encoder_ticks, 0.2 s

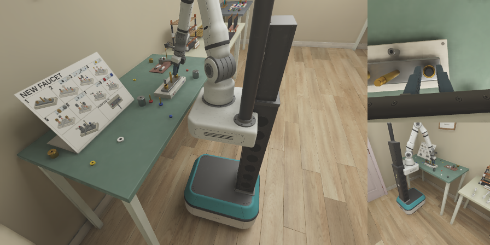R joints 43 17 138 44 15 -81, 376 -242 939, 30 -3 -95, -8 -100 1, 27. Torso joints 527. Base. Camera -61 795 1457, 29 -71 -64, -95 -31 -8
2541,2236,3620,2547,2223,1132,27,527,0,0,2048

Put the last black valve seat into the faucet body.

2538,2231,3617,2529,2228,1153,27,527,0,0,2048
